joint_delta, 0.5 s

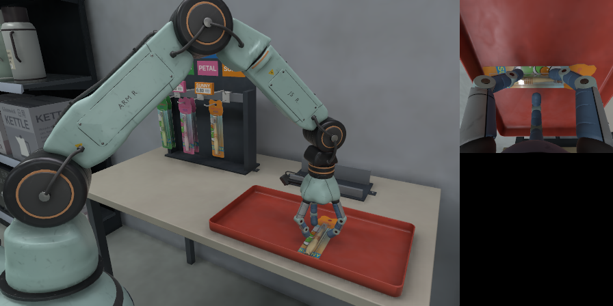R joints 37 34 93 10 43 -15, 405 -328 34, 1 0 -100, 87 -50 1, 50, tips 0 -33 146, 28 16 146, -28 17 146. Torso joints 159. Base. Camera -281 -535 493, 78 53 -34, 55 -83 -3

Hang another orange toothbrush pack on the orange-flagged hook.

R498512502503485498485t500508500i493496500m507495500
